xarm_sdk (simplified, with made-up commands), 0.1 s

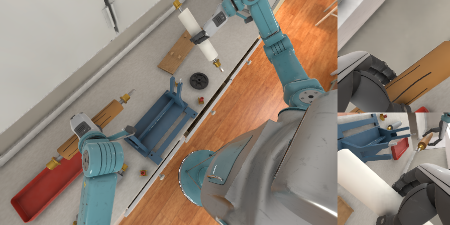R 516 -331 292, 56 -5 -83, 2 100 -4, 40, tips 16 18 124, 22 73 125, 4 74 125. L 570 218 296, 29 -1 -96, -96 3 -29, 40, tips 15 -17 125, 22 -72 125, 4 -73 125. Base. Camera 289 176 801, 21 -29 -93, -79 -61 1
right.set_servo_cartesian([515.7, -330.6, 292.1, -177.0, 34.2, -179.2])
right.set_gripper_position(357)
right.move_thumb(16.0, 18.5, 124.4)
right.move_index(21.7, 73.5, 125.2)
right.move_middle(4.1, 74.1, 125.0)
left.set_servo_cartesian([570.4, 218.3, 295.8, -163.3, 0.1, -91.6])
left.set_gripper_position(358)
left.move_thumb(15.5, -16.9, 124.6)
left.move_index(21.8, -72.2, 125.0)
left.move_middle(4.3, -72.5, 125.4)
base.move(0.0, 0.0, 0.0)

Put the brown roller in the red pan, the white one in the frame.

right.set_servo_cartesian([506.9, -295.6, 301.3, -170.9, 34.2, -168.3])
right.set_gripper_position(225)
right.move_thumb(17.9, 51.0, 114.2)
right.move_index(20.1, 51.7, 119.3)
right.move_middle(4.1, 63.5, 122.1)
left.set_servo_cartesian([586.4, 262.4, 298.8, -163.1, 0.1, -91.5])
left.set_gripper_position(226)
left.move_thumb(18.3, -50.6, 114.3)
left.move_index(20.8, -51.4, 119.4)
left.move_middle(4.5, -61.0, 121.3)
base.move(0.0, -0.1, 0.0)
